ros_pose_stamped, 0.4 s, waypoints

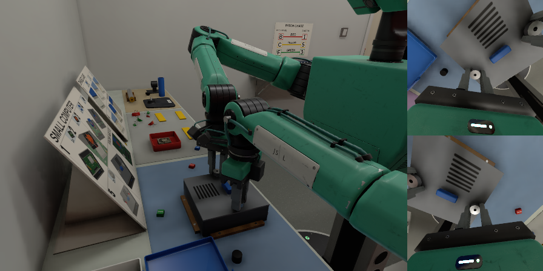R 495 -73 69, 0 1 -100, 60 -80 -1, 22. L 497 63 68, 0 0 -100, -80 -60 0, 23. Base. Camera 735 456 430, -32 -86 -40, -94 34 1
right_pose: {position: {x: 0.4951, y: -0.0735, z: 0.0686}, orientation: {x: -0.948, y: -0.317, z: 0.000, w: 0.004}}
right_gripper: {position: 0.0220}
left_pose: {position: {x: 0.4973, y: 0.0630, z: 0.0677}, orientation: {x: -0.896, y: 0.445, z: 0.000, w: 0.001}}
left_gripper: {position: 0.0234}
base: {forward: 0.0000, left: 0.0000, turn_left: 0.000}

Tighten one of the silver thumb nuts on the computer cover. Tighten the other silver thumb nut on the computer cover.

right_pose: {position: {x: 0.4960, y: -0.0735, z: 0.0688}, orientation: {x: -0.988, y: 0.157, z: -0.001, w: 0.003}}
right_gripper: {position: 0.0001}
left_pose: {position: {x: 0.4972, y: 0.0633, z: 0.0679}, orientation: {x: -0.588, y: 0.809, z: 0.000, w: 0.001}}
left_gripper: {position: 0.0000}
